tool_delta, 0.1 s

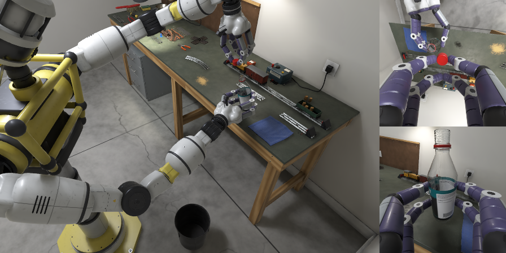R 307 848 1106, 62 -1 78, 76 -22 -61, 65, tips 29 -45 234, 29 46 234, -29 47 234, -29 -46 234. L 255 633 1172, 26 97 1, -61 16 78, 27, tips 29 25 235, 29 -28 234, -29 -10 228, -29 10 229. Camera 1858, 0 70 72, 100 1 0

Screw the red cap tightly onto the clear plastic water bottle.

R501499500500500500485t500524492i500465490m500462488r500536489 L512471514503498488485t500473488i500538483m500518491r500482492
